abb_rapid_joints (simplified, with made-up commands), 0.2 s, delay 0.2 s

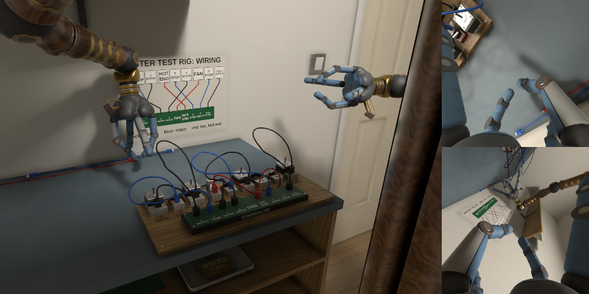R joints 97 49 -93 89 139 -77 -93, 583 -388 253, 33 94 0, 0 0 100, 24, tips 0 -21 179, 146 0 158, 0 22 179, -146 0 157. L joints 29 74 -101 66 89 -85 -52, 736 188 70, -25 0 -97, 1 100 0, 16, tips 0 18 179, 145 0 158, 0 -18 179, -140 0 163. Torso joints 484. Base. Camera -176 386 451, 82 -44 -37, -47 -88 1
T_ROB_R: MoveAbsJ [97.3,48.8,-92.8,89.4,139.1,-76.6,-92.6], v10, fine, tool0;
T_ROB_R: g_MoveTo 23.8;
T_ROB_R: Set_thumb [0.0,-21.4,178.8];
T_ROB_R: Set_index [145.8,0.0,157.8];
T_ROB_R: Set_middle [0.3,22.0,178.6];
T_ROB_R: Set_ring [-146.4,0.0,157.1];
T_ROB_L: MoveAbsJ [29.1,74.2,-101.2,66.3,89.0,-84.7,-52.1], v10, fine, tool0;
T_ROB_L: g_MoveTo 15.5;
T_ROB_L: Set_thumb [0.0,17.6,178.7];
T_ROB_L: Set_index [145.5,-0.1,157.9];
T_ROB_L: Set_middle [0.1,-17.5,178.8];
T_ROB_L: Set_ring [-140.0,0.0,162.8];
Set_torso [483.9];
Set_base [0.0,0.0,0.0];

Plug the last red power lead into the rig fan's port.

T_ROB_R: MoveAbsJ [97.3,48.7,-92.8,89.2,139.1,-76.7,-92.7], v10, fine, tool0;
T_ROB_R: g_MoveTo 23.7;
T_ROB_R: Set_thumb [0.0,-21.2,179.1];
T_ROB_R: Set_index [145.7,0.0,157.8];
T_ROB_R: Set_middle [0.3,22.0,178.1];
T_ROB_R: Set_ring [-147.1,0.0,156.3];
T_ROB_L: MoveAbsJ [28.2,72.8,-101.7,64.4,87.7,-83.4,-52.1], v40, fine, tool0;
T_ROB_L: g_MoveTo 15.7;
T_ROB_L: Set_thumb [0.0,17.3,178.6];
T_ROB_L: Set_index [145.8,-0.1,157.6];
T_ROB_L: Set_middle [0.1,-18.0,178.6];
T_ROB_L: Set_ring [-145.5,0.0,157.0];
Set_torso [484.8];
Set_base [0.1,-0.1,0.0];
